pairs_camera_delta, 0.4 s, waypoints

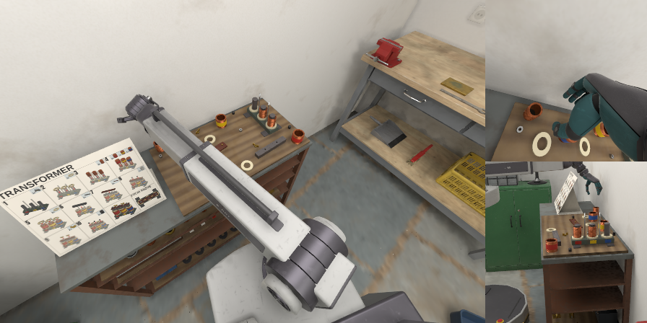R -377 -152 907, 1 56 83, -22 -81 55, 54, tips 15 13 122, 21 81 123, 4 82 123, -12 82 120, -28 83 106. Base. Camera 837, 0 -57 -82

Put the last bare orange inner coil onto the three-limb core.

position x=-32 y=+41 z=+57 rotation rx=-0.3 ry=-5.4 rz=-7.2 grip=+1 thumb thumb_x=+0 thumb_y=+0 thumb_z=+0 index index_x=+0 index_y=-1 index_z=+0 middle middle_x=+0 middle_y=-1 middle_z=+0 ring ring_x=+0 ring_y=+0 ring_z=+0 little little_x=+0 little_y=+0 little_z=+0 | base forward=+0 left=+0 turn_left=+0.0
